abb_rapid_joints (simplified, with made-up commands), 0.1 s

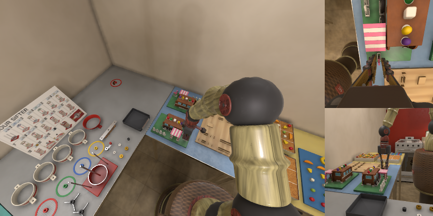R joints -16 7 43 105 -1 25 -59, 455 123 79, 0 -1 -100, 97 -25 0, 16. Torso joints 273. Base. Camera 49 209 935, 57 12 -81, 21 -98 0
MoveAbsJ [-16.2,7.4,43.0,104.9,-0.6,24.5,-58.8], v10, fine, tool0;
g_MoveTo 16.0;
Set_torso [272.9];
Set_base [0.0,0.0,0.0];

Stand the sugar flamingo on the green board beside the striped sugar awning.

MoveAbsJ [-16.2,4.4,41.0,106.3,-0.5,28.2,-59.0], v200, fine, tool0;
Set_base [0.1,0.0,0.0];
